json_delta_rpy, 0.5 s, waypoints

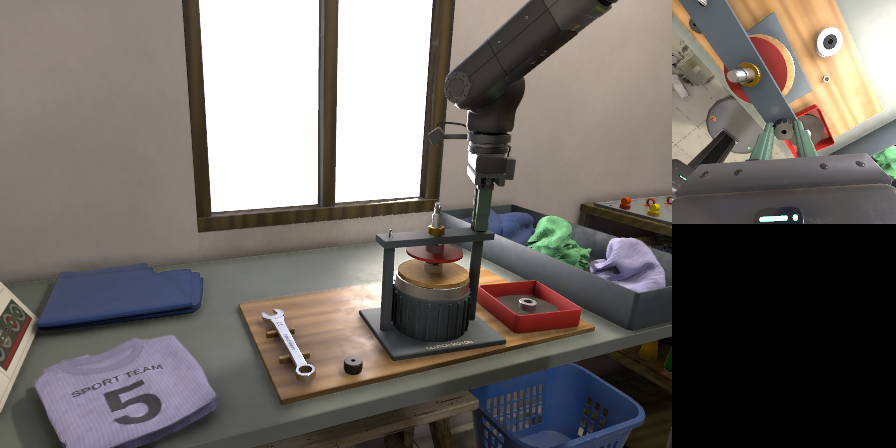R 549 28 210, 0 0 -100, 80 -60 0, 28. Base. Camera -19 618 423, 85 -45 -28, -47 -88 2

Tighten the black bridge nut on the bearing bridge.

{"arm": {"position": {"x": 0.0, "y": 0.5, "z": 0.5}, "rotation": {"roll": -0.1, "pitch": 0.0, "yaw": -31.4}, "grip": 0.00}, "base": {"forward": -0.1, "left": 0.0, "turn_left": 0.0}}
